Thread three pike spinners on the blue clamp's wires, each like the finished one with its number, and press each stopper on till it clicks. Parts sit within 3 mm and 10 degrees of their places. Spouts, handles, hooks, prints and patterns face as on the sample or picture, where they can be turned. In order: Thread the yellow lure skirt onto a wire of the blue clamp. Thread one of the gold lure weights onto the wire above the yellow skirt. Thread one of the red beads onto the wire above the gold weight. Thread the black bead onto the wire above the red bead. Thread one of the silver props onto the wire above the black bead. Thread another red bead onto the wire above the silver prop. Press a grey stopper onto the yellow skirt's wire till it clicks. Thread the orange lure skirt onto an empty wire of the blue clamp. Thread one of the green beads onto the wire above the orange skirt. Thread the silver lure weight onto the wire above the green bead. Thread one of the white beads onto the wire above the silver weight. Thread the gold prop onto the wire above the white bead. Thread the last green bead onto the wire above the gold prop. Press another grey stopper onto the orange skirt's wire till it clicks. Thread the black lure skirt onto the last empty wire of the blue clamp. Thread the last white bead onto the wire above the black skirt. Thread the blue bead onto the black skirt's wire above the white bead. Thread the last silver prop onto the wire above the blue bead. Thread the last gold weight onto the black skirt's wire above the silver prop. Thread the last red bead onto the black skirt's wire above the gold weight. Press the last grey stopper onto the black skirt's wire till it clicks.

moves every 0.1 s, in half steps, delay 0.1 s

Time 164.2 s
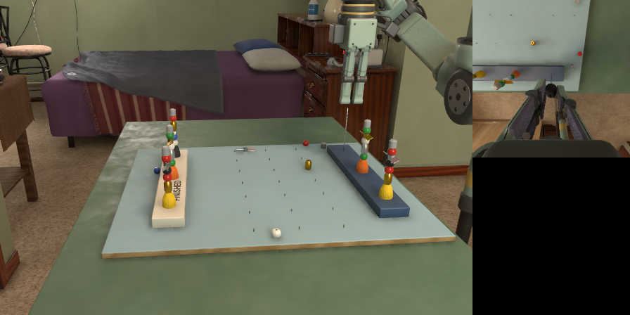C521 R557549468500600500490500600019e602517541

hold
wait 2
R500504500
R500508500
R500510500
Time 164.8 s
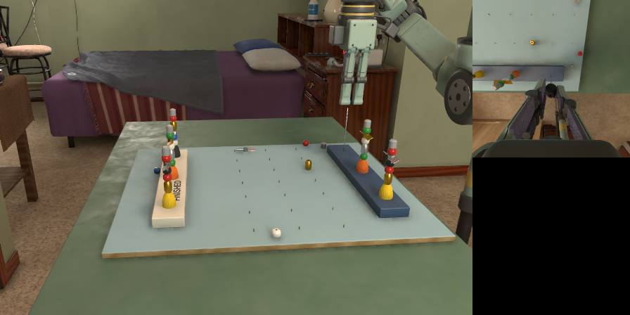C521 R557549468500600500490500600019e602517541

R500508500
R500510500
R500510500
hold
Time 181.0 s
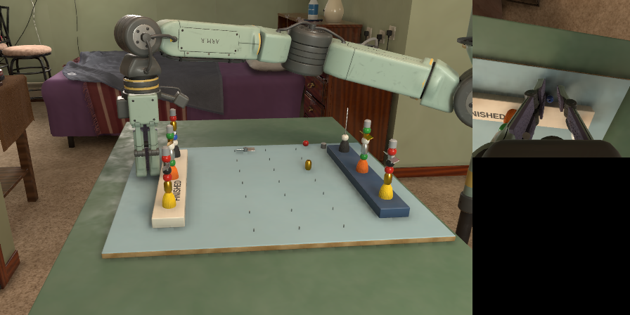C521 R455580447500600500477500597021e536530486

R498500510
R498500513
R496500514
R496500517
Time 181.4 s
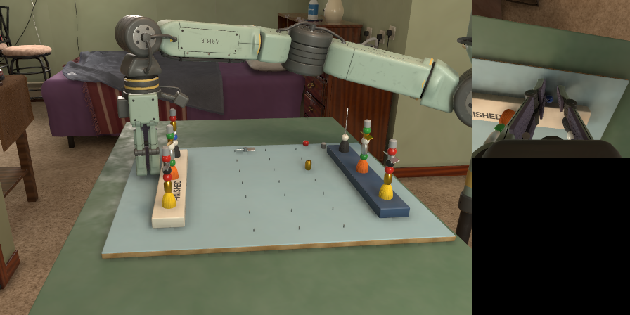C521 R455580449500600500477500597021e536530487

R496500517
R496500517
R496500517
R496500517
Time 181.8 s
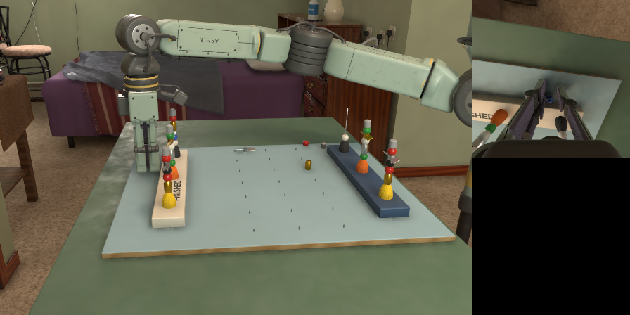C521 R454580452500600500477500597021e537530488

R496500514
R496500514
R496500517
R496500517
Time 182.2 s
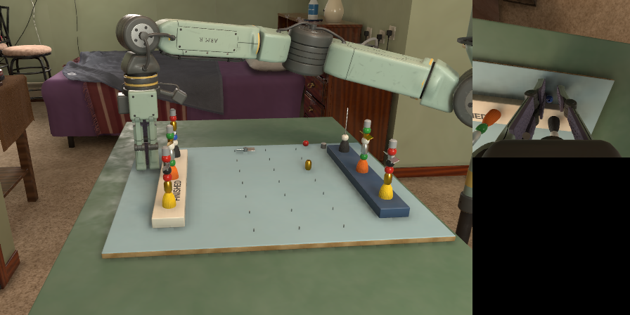C521 R453580455500600500477500597021e537530489

R496500517
R496500517
R496500517
R497500515
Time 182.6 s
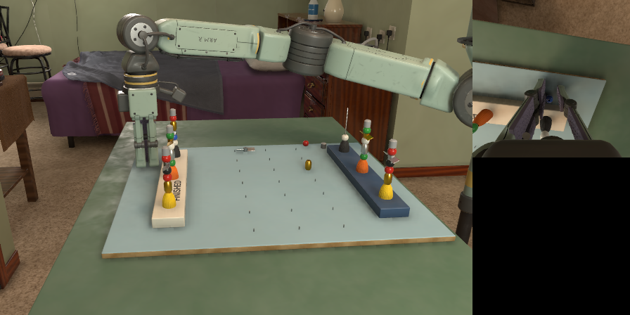C521 R452580459500600500477500597021e537530489

R496500517
R496500517
R496500514
R498500513
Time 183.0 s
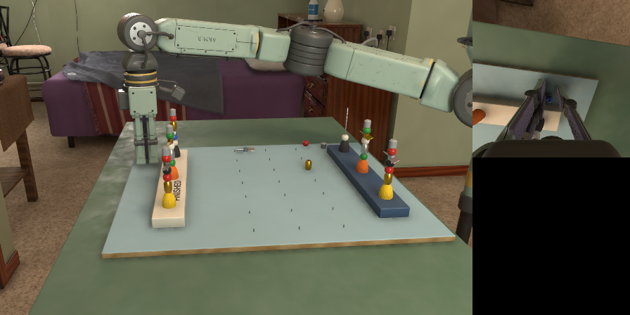C521 R452580462500600500477500597021e537530490

R498500510
R498500504
R500496497
R500486494
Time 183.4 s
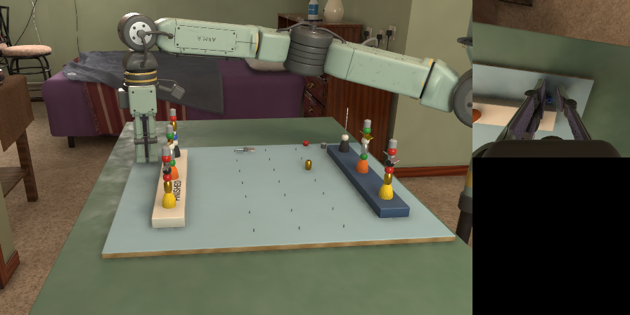C521 R451580464500600500477500597021e537531490

R502476496500502500507
R503476500500510500500
R504484502500520500500
R505492503500528500500
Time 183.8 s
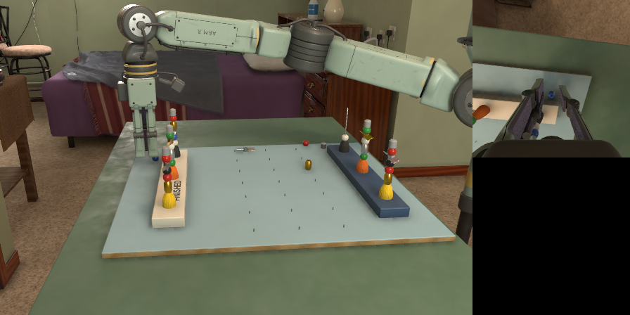C521 R452575463499600500481500598028e537529489

R505492503502534499500
R507492505500536500500
R507492502500534500500
R505492503500530500500
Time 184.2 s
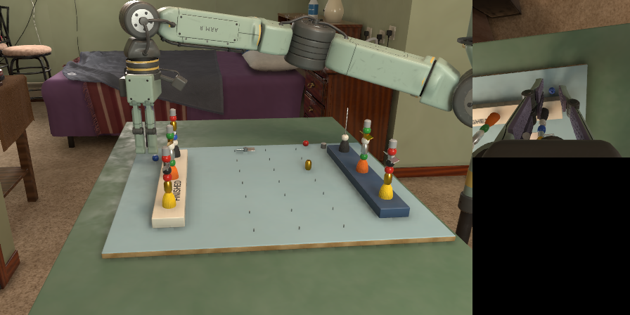C521 R453574464500600500506500600028e538527491

R506492500500526500500
R504494502500520500500
R504494502500514500500
R501496502
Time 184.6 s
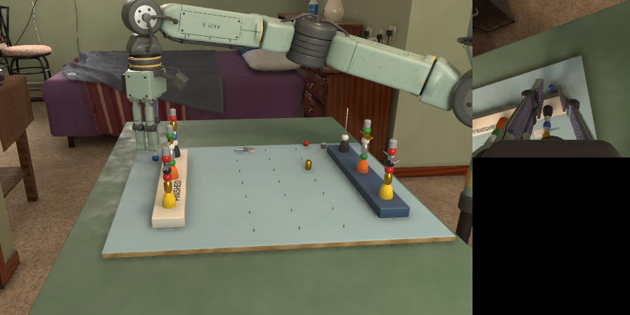C521 R454572464499600500523500597028e539526492

R500498500499504498500
R500498500
R500500500500500500500
hold
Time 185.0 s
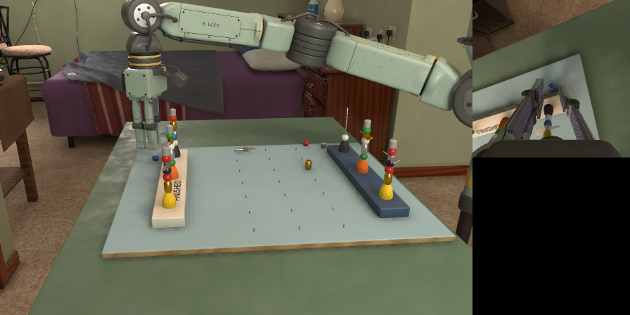C521 R454572464500600500525500597028e539526492

hold
R501508502500506500500
R501518502500510500500
R501526502500510500500
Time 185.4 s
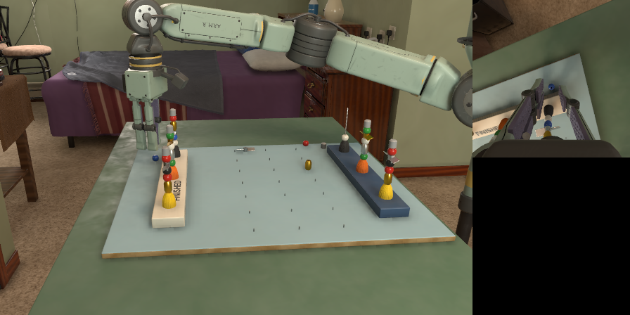C521 R454573465500600500528500596028e539526492

R500528500500508500500
R500524500
R500518500
R500512500
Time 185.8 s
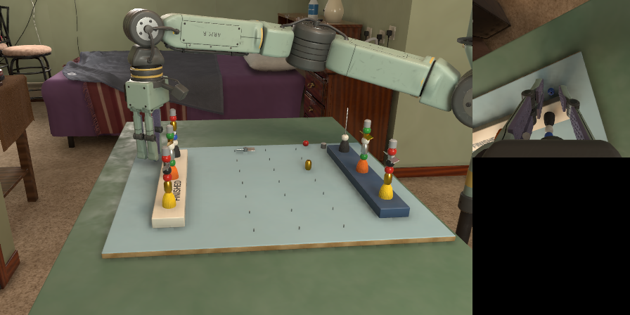C521 R454578465500600500532500595028e539528494

R500508500
R500504500
hold
hold
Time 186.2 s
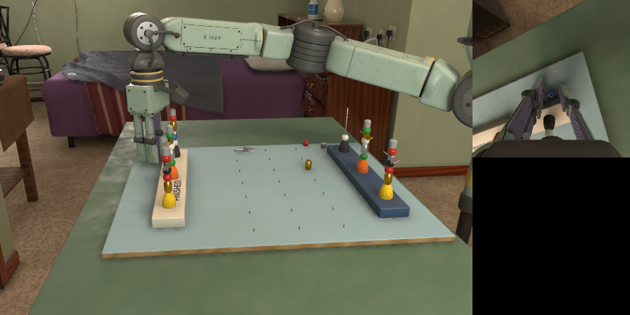C521 R454579465500600500532500595028e539529494

R500500500500500500481
hold
hold
hold
hold
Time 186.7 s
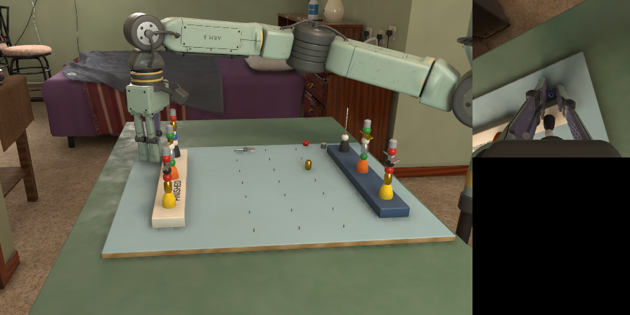C521 R454580465500600500532500595014e539529494

hold
hold
R500502500500500500496
R500502500500500500504
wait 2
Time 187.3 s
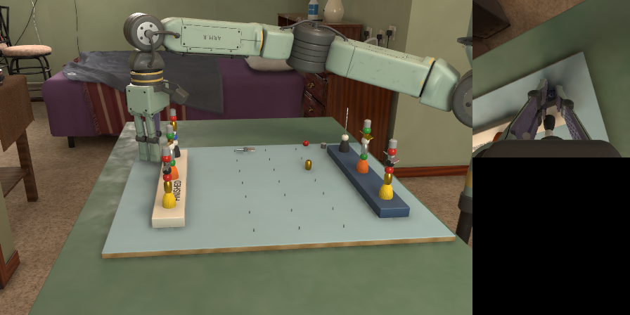C521 R454580465500600500532500595013e539529494

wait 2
R500486500
R500468500
R499440498
R500418500
